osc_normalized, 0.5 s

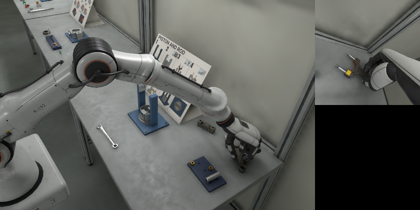R 782 -331 22, -5 -11 -99, 76 -65 4, 14, tips 21 48 176, 34 84 178, 10 83 177, -14 58 81, -31 59 73. Base. Camera 127 -633 778, 49 62 -62, 78 -62 0

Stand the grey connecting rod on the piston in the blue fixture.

[-0.007, 0.001, 0.195, 0.023, -0.016, -0.003, 1.00, 0.000, 0.000, 0.000, 0.000, 0.000, 0.000, 0.000, 0.000, 0.000, 0.001, 0.018, -0.010, 0.000, 0.000, 0.000, 0.000, 0.000, 0.000]
